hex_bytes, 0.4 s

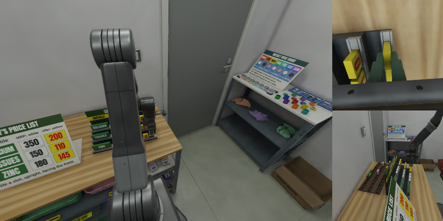R -95 659 543, 0 100 0, 28 0 -96, 11. Base. Camera 733, 0 66 75, 100 0 0

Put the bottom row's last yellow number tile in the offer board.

7F67FC8B4800800800FFF800800800
